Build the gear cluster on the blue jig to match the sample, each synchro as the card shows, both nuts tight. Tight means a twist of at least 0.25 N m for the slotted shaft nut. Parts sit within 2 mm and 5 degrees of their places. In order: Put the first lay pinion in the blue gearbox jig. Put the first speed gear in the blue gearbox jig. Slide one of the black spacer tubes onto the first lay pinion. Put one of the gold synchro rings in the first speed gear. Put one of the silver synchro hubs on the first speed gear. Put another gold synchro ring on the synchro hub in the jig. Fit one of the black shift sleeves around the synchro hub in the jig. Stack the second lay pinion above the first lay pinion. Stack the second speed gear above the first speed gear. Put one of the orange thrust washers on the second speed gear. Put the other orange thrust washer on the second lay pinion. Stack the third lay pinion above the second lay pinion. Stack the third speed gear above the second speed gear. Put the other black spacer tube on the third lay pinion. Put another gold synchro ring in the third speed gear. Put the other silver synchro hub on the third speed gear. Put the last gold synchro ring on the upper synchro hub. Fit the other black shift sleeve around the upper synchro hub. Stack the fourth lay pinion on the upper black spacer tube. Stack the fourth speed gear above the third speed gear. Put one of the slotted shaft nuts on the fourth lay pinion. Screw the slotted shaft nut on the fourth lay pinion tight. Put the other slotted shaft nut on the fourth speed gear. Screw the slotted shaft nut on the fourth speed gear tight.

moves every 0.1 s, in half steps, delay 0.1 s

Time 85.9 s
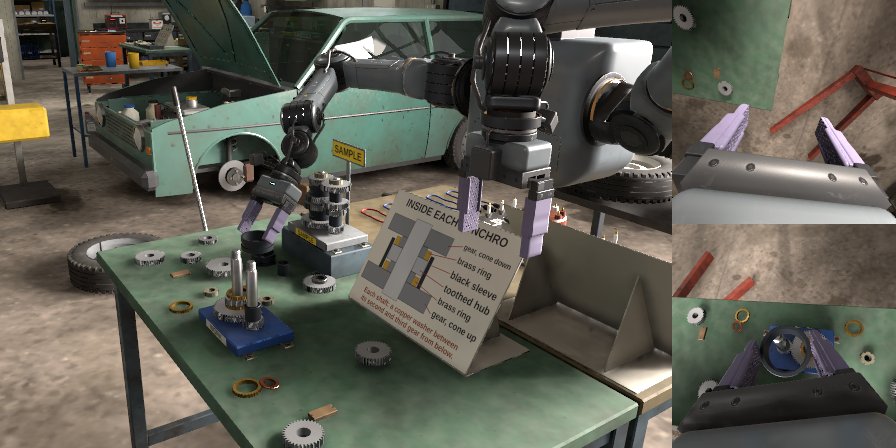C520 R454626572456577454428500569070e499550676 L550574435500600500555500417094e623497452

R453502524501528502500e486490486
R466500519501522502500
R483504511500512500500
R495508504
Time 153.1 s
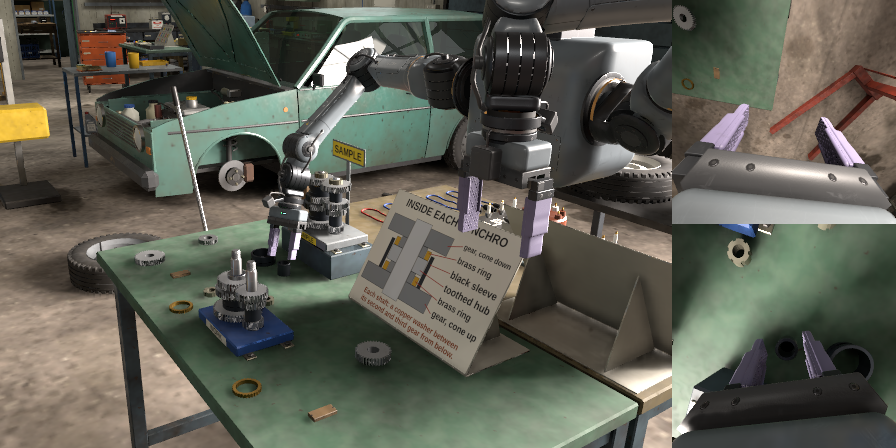C520 R465669646485594469411501545052e522551695 L550574435500600500555500417094e623497452

hold
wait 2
R500516500
R501530502501500502500
R501532502
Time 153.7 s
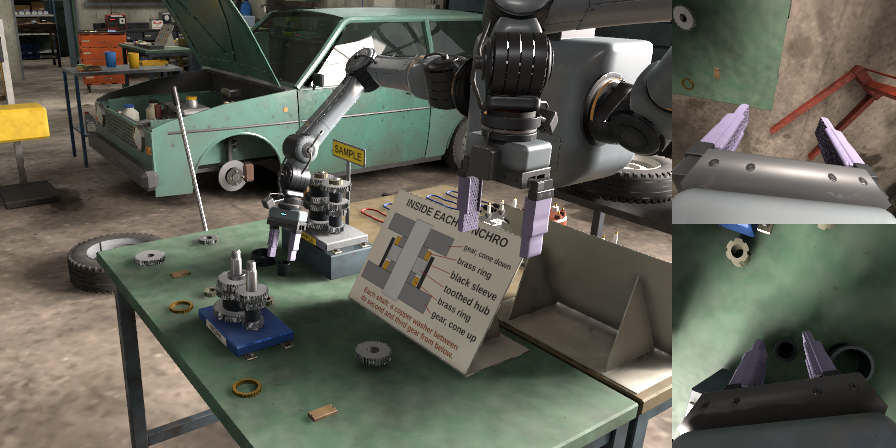C520 R465672646485594469411500545052e520552694 L550574435500600500555500417094e623497452

R501524502
R500512500
hold
hold
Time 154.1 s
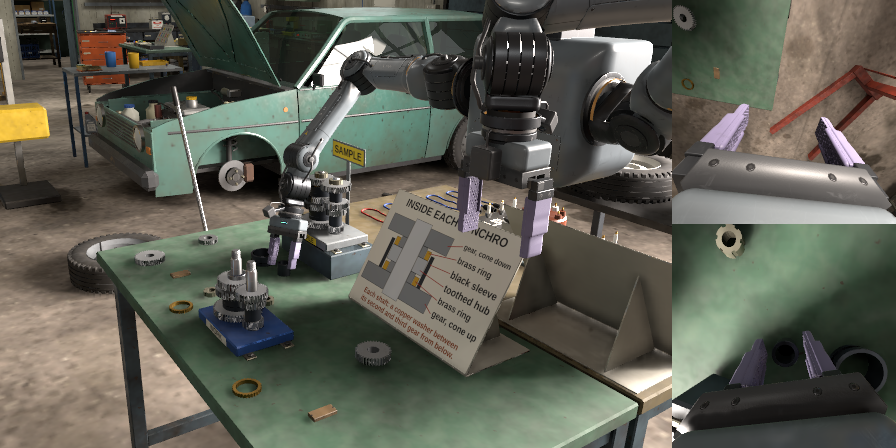C520 R465676646484594470411500545052e518553692 L550574435500600500555500417094e623497452

R501500502500502500460
R500500500500500500460
R500500500500500500460
hold
